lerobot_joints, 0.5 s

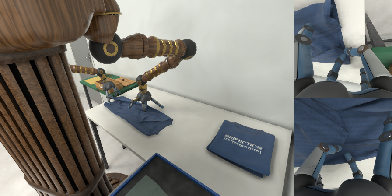R joints 42 83 -129 112 57 -55 72, 577 -181 24, 14 2 -99, 97 20 14, 21, tips 0 -20 179, 145 0 159, 0 21 179, -146 0 157. L joints 48 71 -109 86 86 -56 -49, 705 190 37, 3 -34 -94, -6 94 -34, 0, tips 0 18 176, 115 0 177, -3 -1 177, -116 0 177. Torso joints 441. Base. Camera -422 -579 694, 83 31 -47, 31 -95 -8
{"right_j1.pos": 42.4, "right_j2.pos": 83.2, "right_j3.pos": -128.6, "right_j4.pos": 111.6, "right_j5.pos": 57.1, "right_j6.pos": -55.2, "right_j7.pos": 71.9, "right_grip.pos": 11, "right_thumb_x.pos": 0.0, "right_thumb_y.pos": -19.9, "right_thumb_z.pos": 178.9, "right_index_x.pos": 144.8, "right_index_y.pos": 0.0, "right_index_z.pos": 158.7, "right_middle_x.pos": 0.3, "right_middle_y.pos": 20.5, "right_middle_z.pos": 179.4, "right_ring_x.pos": -146.3, "right_ring_y.pos": 0.0, "right_ring_z.pos": 157.2, "left_j1.pos": 48.0, "left_j2.pos": 70.7, "left_j3.pos": -109.2, "left_j4.pos": 85.6, "left_j5.pos": 86.3, "left_j6.pos": -55.8, "left_j7.pos": -48.9, "left_grip.pos": 0, "left_thumb_x.pos": 0.0, "left_thumb_y.pos": 17.6, "left_thumb_z.pos": 176.5, "left_index_x.pos": 115.5, "left_index_y.pos": 0.0, "left_index_z.pos": 177.0, "left_middle_x.pos": -2.7, "left_middle_y.pos": -0.8, "left_middle_z.pos": 177.5, "left_ring_x.pos": -115.9, "left_ring_y.pos": 0.0, "left_ring_z.pos": 177.3, "t1.pos": 440.7, "forward.pos": 0.0, "left.pos": 0.0, "turn_left.pos": 0.0}

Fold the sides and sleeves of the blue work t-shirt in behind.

{"right_j1.pos": 42.5, "right_j2.pos": 83.2, "right_j3.pos": -128.5, "right_j4.pos": 111.7, "right_j5.pos": 56.9, "right_j6.pos": -55.2, "right_j7.pos": 72.0, "right_grip.pos": 12, "right_thumb_x.pos": 0.0, "right_thumb_y.pos": -21.8, "right_thumb_z.pos": 180.3, "right_index_x.pos": 146.7, "right_index_y.pos": 0.0, "right_index_z.pos": 157.4, "right_middle_x.pos": -0.3, "right_middle_y.pos": 20.8, "right_middle_z.pos": 179.7, "right_ring_x.pos": -146.4, "right_ring_y.pos": 0.0, "right_ring_z.pos": 157.2, "left_j1.pos": 48.1, "left_j2.pos": 71.1, "left_j3.pos": -109.9, "left_j4.pos": 86.0, "left_j5.pos": 86.2, "left_j6.pos": -55.0, "left_j7.pos": -48.9, "left_grip.pos": 0, "left_thumb_x.pos": 0.0, "left_thumb_y.pos": -0.6, "left_thumb_z.pos": 164.8, "left_index_x.pos": 115.6, "left_index_y.pos": 0.0, "left_index_z.pos": 176.9, "left_middle_x.pos": 0.3, "left_middle_y.pos": 28.2, "left_middle_z.pos": 154.5, "left_ring_x.pos": -115.8, "left_ring_y.pos": 0.0, "left_ring_z.pos": 177.3, "t1.pos": 439.6, "forward.pos": 0.0, "left.pos": 0.0, "turn_left.pos": 0.0}
